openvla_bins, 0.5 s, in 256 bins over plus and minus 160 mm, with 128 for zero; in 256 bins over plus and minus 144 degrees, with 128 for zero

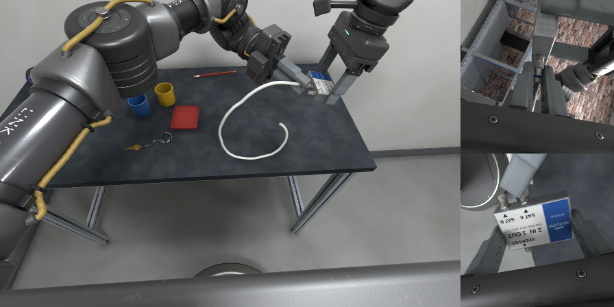R 202 -145 462, -20 57 80, -5 -82 57, 74. L 147 -144 453, 71 68 -19, 22 -47 -85, 10. Camera 1343, 0 -57 -82

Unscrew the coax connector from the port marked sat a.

128 128 128 128 128 128 150 127 128 128 110 127 124 0
